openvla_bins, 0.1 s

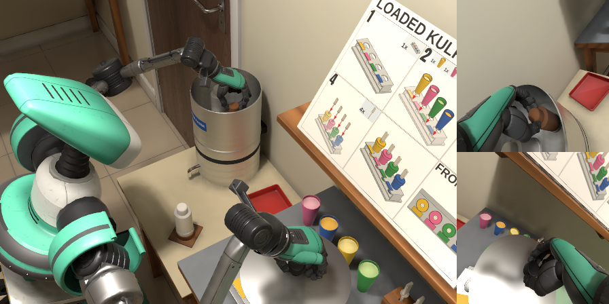R 130 215 980, 2 68 73, 95 -25 20, 25, tips 15 26 124, 22 66 125, 4 67 125, -12 61 122, -28 63 109. L 14 -136 1494, 2 68 73, -99 13 -10, 22, tips 15 -30 123, 24 -68 125, 6 -67 124, -10 -40 61, -21 -40 56. Base. Camera 1887, -2 -69 -73

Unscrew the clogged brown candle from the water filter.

128 128 128 128 128 128 26 128 128 128 128 128 128 128 128 128 128 128 128 128 128 128 128 128 128 127 100 98 19 128 128 128 128 128 128 128 128 128 128 128 128 128 128 127 128 128 128
